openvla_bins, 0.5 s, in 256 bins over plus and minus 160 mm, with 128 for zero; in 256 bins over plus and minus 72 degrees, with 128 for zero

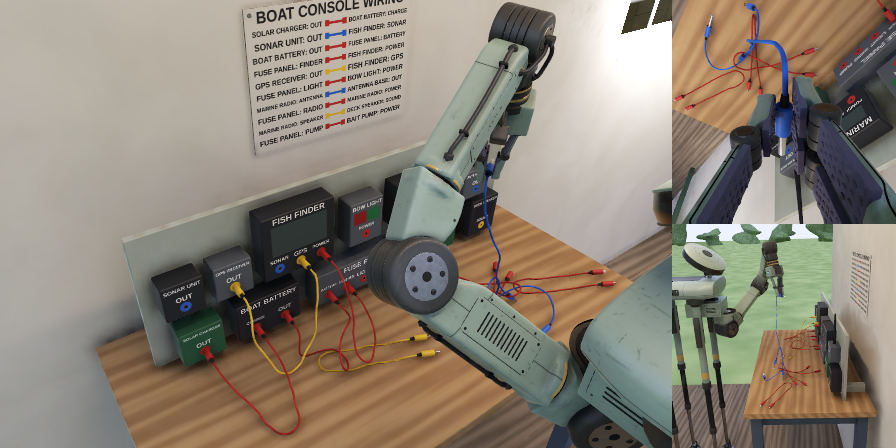R 263 -97 901, 4 66 75, -95 -20 24, 12. Base. Camera 853, 1 -83 -56

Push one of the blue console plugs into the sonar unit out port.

103 135 105 128 119 121 0 128 128 128
